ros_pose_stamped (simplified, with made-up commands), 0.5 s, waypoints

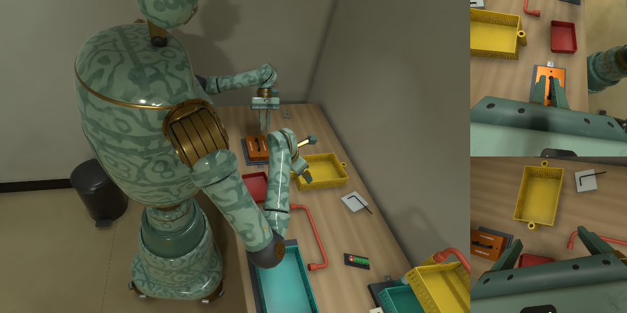R 419 -199 157, 54 6 -84, 12 -99 1, 110. L 443 55 134, -26 -60 -75, -91 40 -1, 13. Base. Camera -93 -632 861, 35 59 -73, 89 -45 7
right_pose: {position: {x: 0.4195, y: -0.1985, z: 0.1573}, orientation: {x: -0.957, y: -0.057, z: -0.283, w: 0.013}}
right_gripper: {position: 0.1100}
left_pose: {position: {x: 0.4431, y: 0.0554, z: 0.1337}, orientation: {x: 0.510, y: -0.785, z: 0.195, w: 0.291}}
left_gripper: {position: 0.0130}
base: {forward: 0.0000, left: 0.0000, turn_left: 0.000}

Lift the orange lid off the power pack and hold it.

right_pose: {position: {x: 0.4185, y: -0.1970, z: 0.1582}, orientation: {x: -0.957, y: -0.052, z: -0.284, w: 0.017}}
left_pose: {position: {x: 0.4428, y: 0.0559, z: 0.1329}, orientation: {x: 0.510, y: -0.786, z: 0.195, w: 0.292}}
base: {forward: -0.0004, left: -0.0119, turn_left: 0.092}
